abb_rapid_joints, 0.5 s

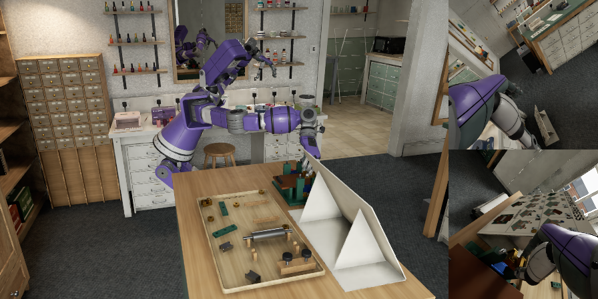R joints 126 55 -90 55 50 -96 62, 555 -574 993, -28 -9 -96, 31 -95 -1, 9, tips 16 31 124, 16 64 125, 7 45 63, -10 43 56. L joints 148 78 -65 112 85 -114 47, 402 380 1205, 0 0 -100, -94 -34 0, 96, tips 15 12 123, 21 -106 124, 4 -106 125, -13 -107 122. Torso joints 373. Base. Camera 374 -1795 1580, -11 92 -37, 99 11 -2
T_ROB_R: MoveAbsJ [126.4,55.4,-90.1,55.4,49.9,-96.5,61.8], vmax, fine, tool0;
T_ROB_R: g_MoveTo 8.9;
T_ROB_R: Set_thumb [15.9,30.5,123.8];
T_ROB_R: Set_index [15.5,63.6,125.2];
T_ROB_R: Set_middle [6.9,45.3,63.1];
T_ROB_R: Set_ring [-10.0,42.8,55.5];
T_ROB_L: MoveAbsJ [148.2,77.6,-64.7,111.9,84.8,-113.7,47.2], vmax, fine, tool0;
T_ROB_L: g_MoveTo 96.0;
T_ROB_L: Set_thumb [15.1,12.0,123.1];
T_ROB_L: Set_index [21.1,-105.7,124.2];
T_ROB_L: Set_middle [4.0,-106.2,125.3];
T_ROB_L: Set_ring [-12.5,-106.9,121.6];
Set_torso [372.8];
Set_base [0.0,0.0,0.0];

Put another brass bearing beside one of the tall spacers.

T_ROB_R: MoveAbsJ [125.4,56.6,-90.0,57.5,49.6,-96.1,63.3], vmax, fine, tool0;
T_ROB_R: g_MoveTo 0.0;
T_ROB_R: Set_thumb [21.1,70.7,103.7];
T_ROB_R: Set_index [23.4,23.2,102.2];
T_ROB_R: Set_middle [6.8,45.4,63.1];
Set_base [-0.2,0.0,0.0];
